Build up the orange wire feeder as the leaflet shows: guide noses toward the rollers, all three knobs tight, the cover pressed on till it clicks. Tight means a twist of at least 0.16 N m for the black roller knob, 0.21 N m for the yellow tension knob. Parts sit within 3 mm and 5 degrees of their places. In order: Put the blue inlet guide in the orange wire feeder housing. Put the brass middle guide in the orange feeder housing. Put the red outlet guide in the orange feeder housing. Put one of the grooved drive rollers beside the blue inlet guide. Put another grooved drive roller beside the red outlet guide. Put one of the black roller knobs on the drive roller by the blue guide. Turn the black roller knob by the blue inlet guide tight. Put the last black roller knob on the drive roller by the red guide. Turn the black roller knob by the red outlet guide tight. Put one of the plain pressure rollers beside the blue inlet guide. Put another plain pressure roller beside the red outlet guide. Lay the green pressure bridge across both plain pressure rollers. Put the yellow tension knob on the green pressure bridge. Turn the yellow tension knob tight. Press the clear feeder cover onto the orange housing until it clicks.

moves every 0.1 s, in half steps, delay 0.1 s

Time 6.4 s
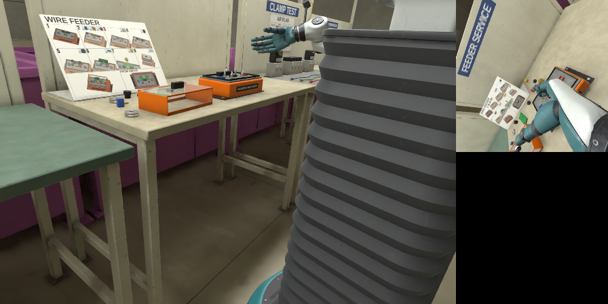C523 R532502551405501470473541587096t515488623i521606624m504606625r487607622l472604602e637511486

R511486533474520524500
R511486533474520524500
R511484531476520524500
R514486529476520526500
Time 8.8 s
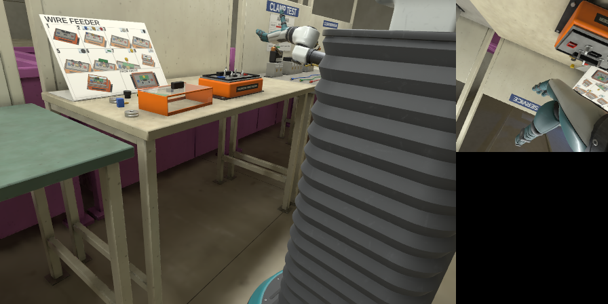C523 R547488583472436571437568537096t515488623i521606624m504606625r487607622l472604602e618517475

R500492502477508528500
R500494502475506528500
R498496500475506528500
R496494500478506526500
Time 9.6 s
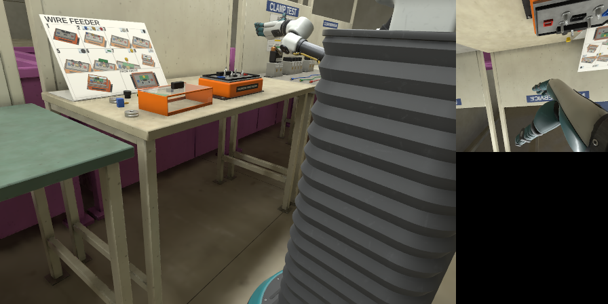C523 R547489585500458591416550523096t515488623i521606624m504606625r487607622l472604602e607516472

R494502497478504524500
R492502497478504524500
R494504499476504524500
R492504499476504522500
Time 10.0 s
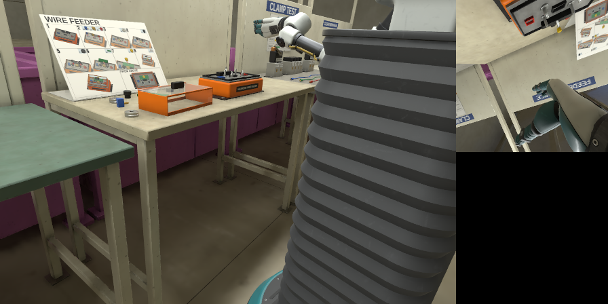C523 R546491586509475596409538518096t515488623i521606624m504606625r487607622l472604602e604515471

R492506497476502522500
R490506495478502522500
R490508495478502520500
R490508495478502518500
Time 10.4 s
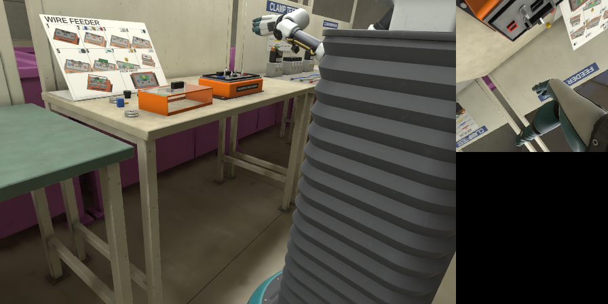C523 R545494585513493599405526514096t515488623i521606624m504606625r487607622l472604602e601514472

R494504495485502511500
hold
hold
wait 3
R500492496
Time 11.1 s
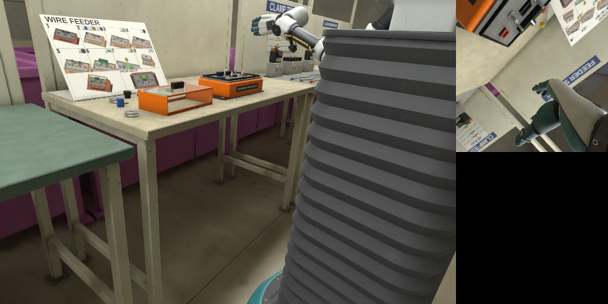C523 R544495585514498599404524514096t515488623i521606624m504606625r487607622l472604602e599513472

R501492494
hold
R500496496
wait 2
R496504498489500511500
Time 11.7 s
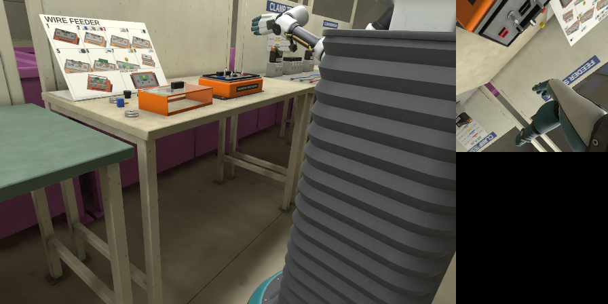C523 R544495585514498599404524514096t515488623i521606624m504606625r487607622l472604602e599513472

R490512495476502520500
R487516493470502523500
R485518491468502521500
R485518491468502521500
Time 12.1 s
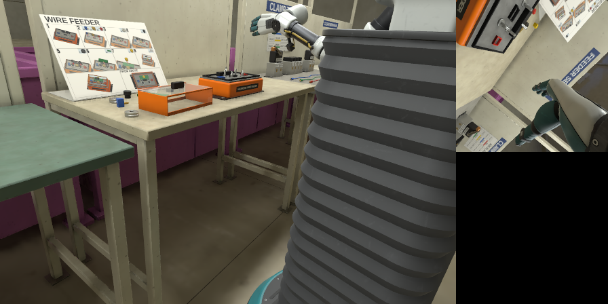C523 R542499585514516598402513512096t515488623i521606624m504606625r487607622l472604602e597512473

R485518491468502521500
R485520489466502519500
R485518487466502517500
R485518483464502517500
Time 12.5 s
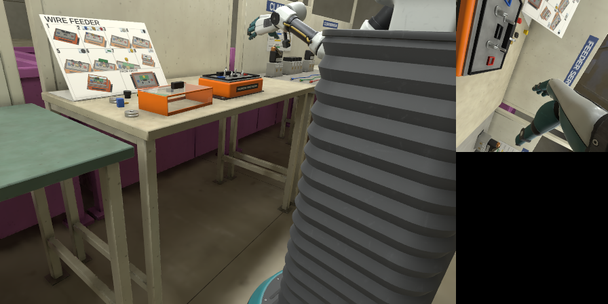C523 R539504583511540591401502512096t515488623i521606624m504606625r487607622l472604602e595510475

R486520481465502515500
R488518481465502515500
R488518481465502513500
R488518479463502513500
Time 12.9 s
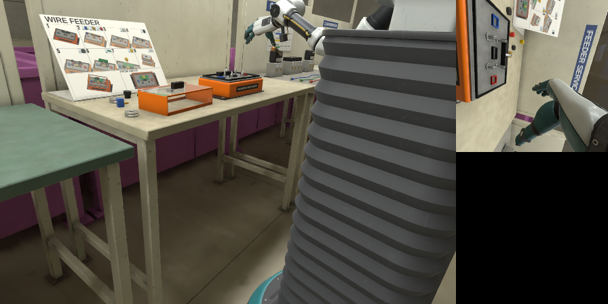C523 R536510579507563578401494514096t515488623i521606624m504606625r487607622l472604602e594508478

R490516475463502511500
R492514473463502511500
R494514473461502509500
R494512471461502507500
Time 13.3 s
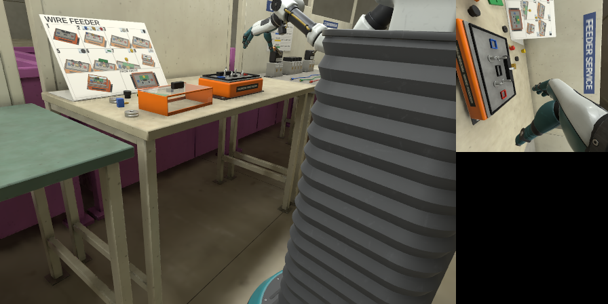C523 R534515574502581558402490518096t515488623i521606624m504606625r487607622l472604602e594506482

R496510472463502505500
R499510470463502505500
R501506468461500505500
R503502466462500503500
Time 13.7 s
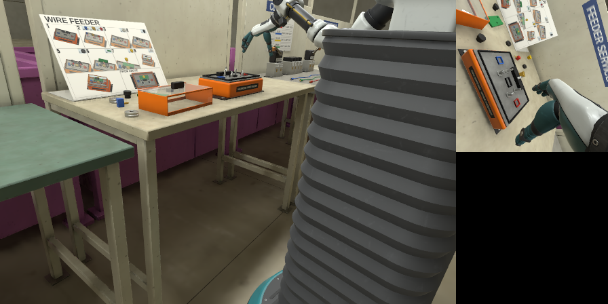C523 R533519566499595531403492521096t515488623i521606624m504606625r487607622l472604602e595503486

R507500464462502501500
R509498465462502499500
R509496465464500499500
R506494478478500498500
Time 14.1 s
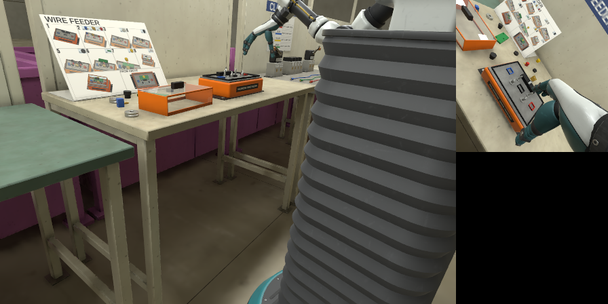C523 R535519559499600507403498523096t515488623i521606624m504606625r487607622l472604602e597501490

hold
R498496496498500500500
hold
hold
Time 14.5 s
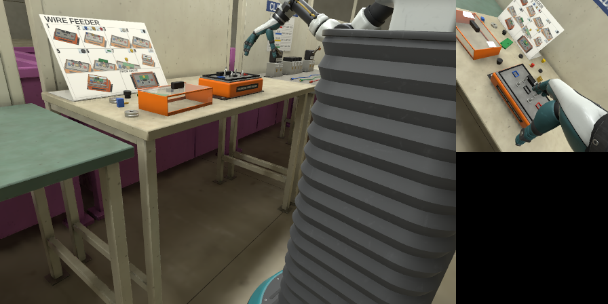C523 R535519557500600500403500524096t515488623i521606624m504606625r487607622l472604602e597500491

Rm500499500
Ri498500500m500485500r500492501l500499501
Ri496500500m500453485r500462496l502480507
Ri495500500m501446465r502438471l505448498
Rm502461454r502449450l507439471
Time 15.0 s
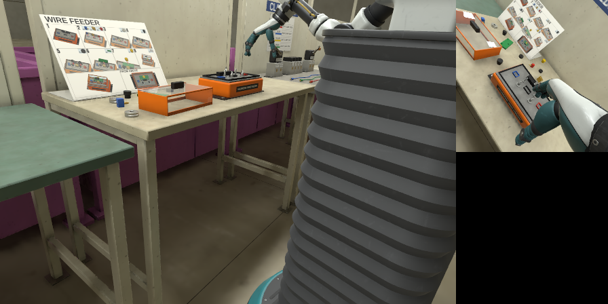C523 R535519557500600500403500524079t515488623i517606624m504559609r487563614l474577609e597500491

Ri498500500m502484466r503477453l505462452
Rl502489465
Rl500501484
Rr500500498
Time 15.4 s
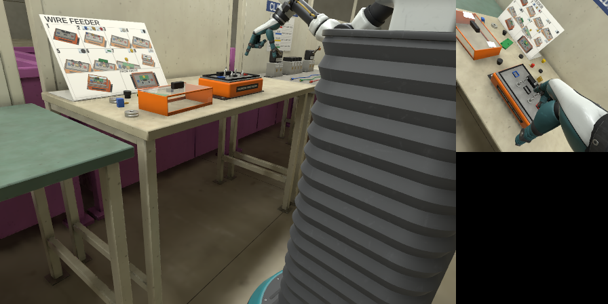C523 R535519557500600500403500524072t515488623i515605624m506543575r490540568l479539563e597500491

R495502492500496500500t500511501i500489501r500500499l500500497
R485512483500492500500i500489502
R478520476500490500500t500514501i500486501
R474522474500488500500t500512500i500488500
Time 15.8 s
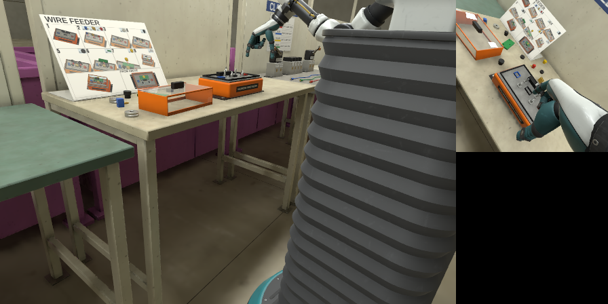C523 R533521555500600500402500520056t515498624i515595625m506543575r490540567l478539560e595501489

R482514480500490500500t500513500i500489500
R491504489t500512500i500489500
Rt500511500i500489500
Rt500504500i500495500m500500499r500500499
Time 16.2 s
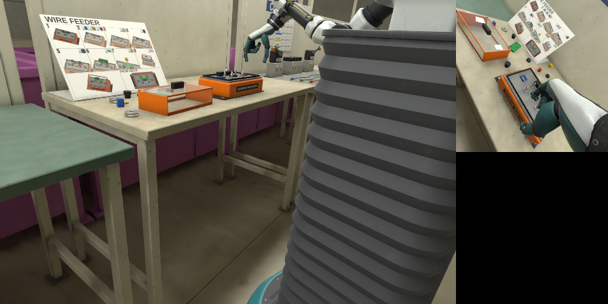C523 R530524553500600500401500515033t515514625i515579626m506543575r490540567l478539560e594501488

Rt501519496i502482496m500500497r500500497l501501498
Rt500502500i500498500m500501500r499500500l501500500
Rt500503500i500496500m500500501r500500501 B503502507
Rt499494501i498507501l500500501 B509507519
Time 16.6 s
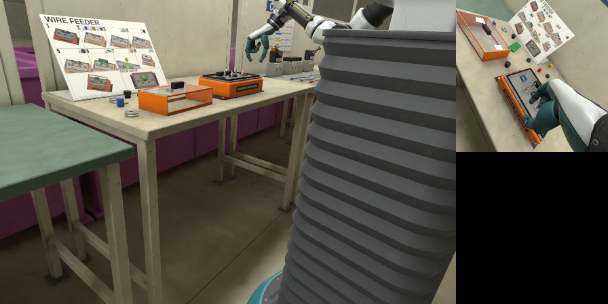C523 R530524553500600500401500515017t515524624i516569625m506544573r490540565l479539559e592501488

B515513533
B521518546
Ri500501500 B526523557
B530527566
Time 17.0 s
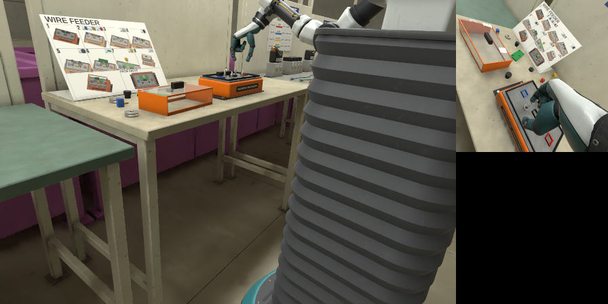C523 R505524545500600500400500504023t515520624i515573625m506543574r490540566l479539559e571501488

B532528571
B532528573
R506496499 B532529573
B530528569
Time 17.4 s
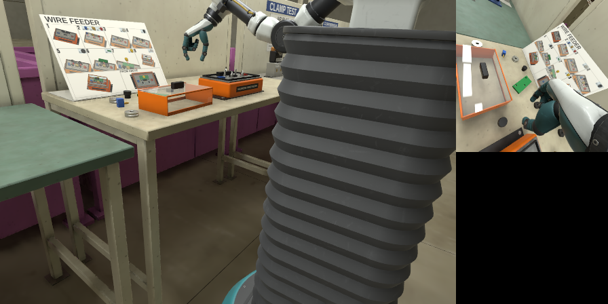C523 R454524520500600500402500479023t515520624i515573625m506543574r490540566l479539559e536501482

B526524560
B523520551
B518515539
B511509525
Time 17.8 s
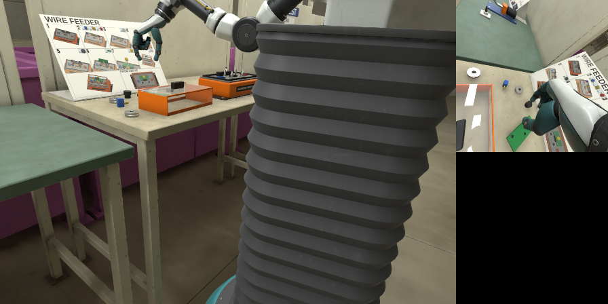C523 R427524499500600500406500466023t515520624i515573625m506543574r490540566l479539559e513501473

hold
hold
hold
hold
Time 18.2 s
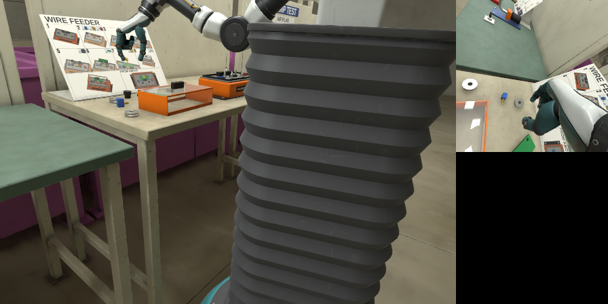C523 R423524495500600500407500463023t515520624i515573625m506543574r490540566l479539559e510501471

hold
hold
hold
hold
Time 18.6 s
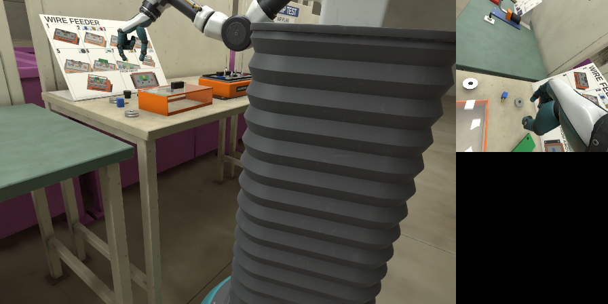C523 R422524495500600500407500463023t515520624i515573625m506543574r490540566l479539559e510501471

hold
R499508486500494500500
R493524469500488500500
R484542452500482500500
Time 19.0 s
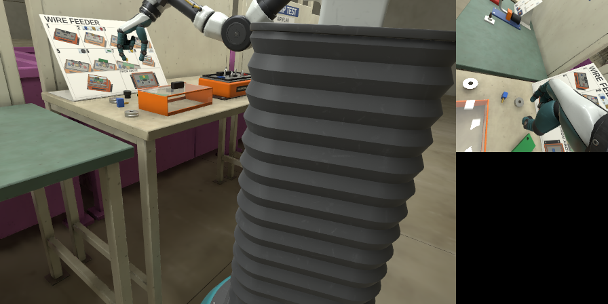C523 R422527493500600500409500459023t515520624i515573625m506543574r490540566l479539559e510501470

R481550442500478502500
R481554440500476502500
R485550444502478500500
R488540455502480500500
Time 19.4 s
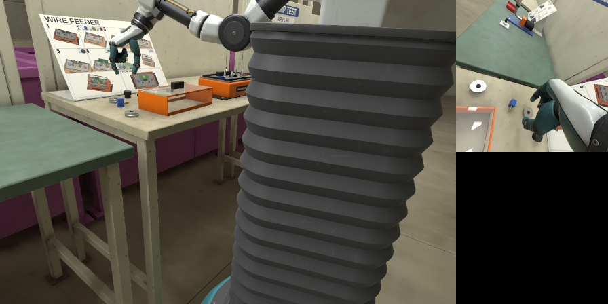C523 R418537483500600499415500447023t515520624i515573625m506543574r490540566l479539559e507501463

R491528467500486502500
R498514482
R501504492500498500500
hold
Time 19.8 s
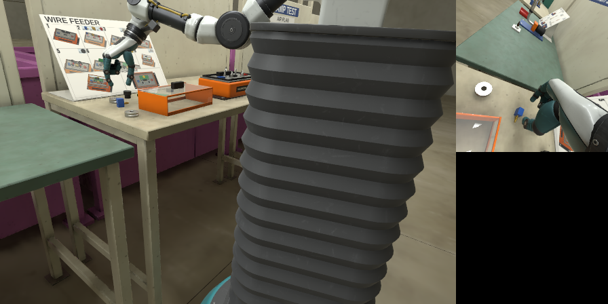C523 R416543477500600500420499440023t515520624i515573625m506543574r490540566l479539559e506500462

hold
hold
R500516498
R500536498500502500500
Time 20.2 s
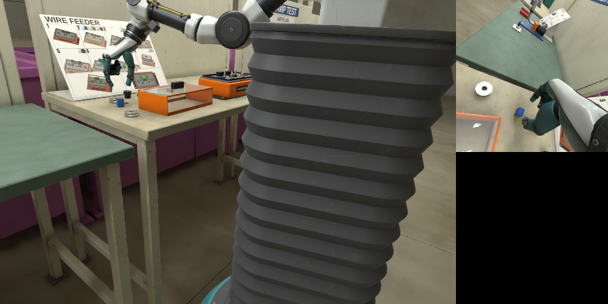C523 R416544477500600500420500440023t515520624i515573625m506543574r490540566l479539559e506500462

R502546498
R502542498
R502534496
R500524496
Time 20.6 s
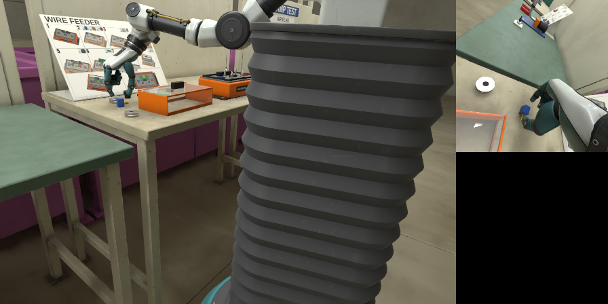C523 R416553477500600499420500440023t515520624i515573625m506543574r490540566l479539559e506500462

R500512498
hold
R502496498
hold
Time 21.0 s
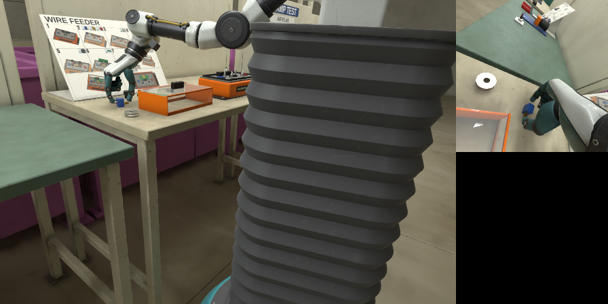C523 R416555477500600500420500440023t515520624i515573625m506543574r490540566l479539559e506500462

hold
Rt500504500i500496500
hold
Rt500504500i500496500
Rt500503500i500496500
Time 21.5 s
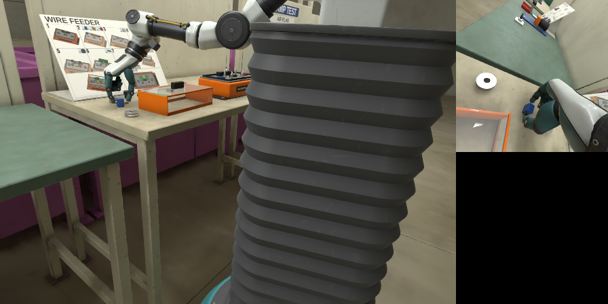C523 R416555477500600500420500440018t515524624i515570625m506543574r490540566l479539559e506500462

Rt500503500i500496500
Rt500503500i500496500
Rt500503500i500496500
Rt500503500i500496500
